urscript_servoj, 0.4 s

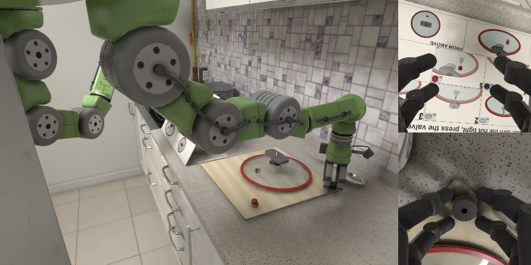R joints 26 44 28 16 146 106 -69, 616 -454 931, 0 0 -100, -99 -17 0, 23, tips 18 -20 147, 18 19 147, -18 19 147, -18 -20 146. L joints 14 -7 66 80 135 151 3, 553 242 1133, 44 -18 -88, 36 93 0, 60, tips 18 38 146, 18 -38 146, -18 -38 146, -18 38 146. Torso joints 785. Base. Camera -212 -498 1429, 76 52 -39, 55 -84 -3
servoj([0.4472, 0.7663, 0.4888, 0.2774, 2.5527, 1.8526, -1.2076]) # right
rq_move(209) # right
set_thumb([0.018, -0.020, 0.147]) # right
set_index([0.018, 0.019, 0.147]) # right
set_middle([-0.018, 0.019, 0.147]) # right
set_ring([-0.018, -0.020, 0.146]) # right
servoj([0.2452, -0.1261, 1.1556, 1.3957, 2.3595, 2.6348, 0.0497]) # left
rq_move(134) # left
set_thumb([0.018, 0.038, 0.146]) # left
set_index([0.018, -0.038, 0.146]) # left
set_middle([-0.018, -0.038, 0.146]) # left
set_ring([-0.018, 0.038, 0.146]) # left
set_torso([0.785])
set_base([0.000, 0.000, 0.0000])

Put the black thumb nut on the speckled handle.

rq_move(240) # right
set_thumb([0.018, -0.011, 0.147]) # right
set_index([0.018, 0.011, 0.147]) # right
set_middle([-0.018, 0.011, 0.146]) # right
set_ring([-0.018, -0.012, 0.146]) # right
rq_move(133) # left
set_base([0.000, 0.000, 0.0001])
